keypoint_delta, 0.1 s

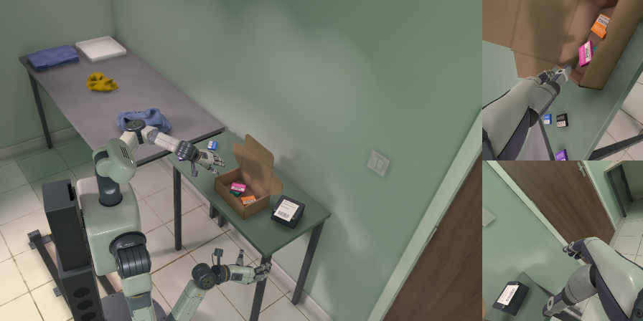R 164 1281 962, 47 28 84, 87 2 -49, 96, tips 15 -12 123, 21 106 124, 4 106 125, -13 107 122, -28 104 102. L -63 1311 1489, -14 91 40, -94 0 -34, 31, tips 68 -95 78, 26 -139 101, 4 -144 112, -17 -128 112, -38 -101 101. Base. Camera 2242, 6 64 77, 100 -9 0

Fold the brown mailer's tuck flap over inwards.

R500500500 L500500500504500501496500498t489492497i501496495m501490491r499488491l498479485 B500500500
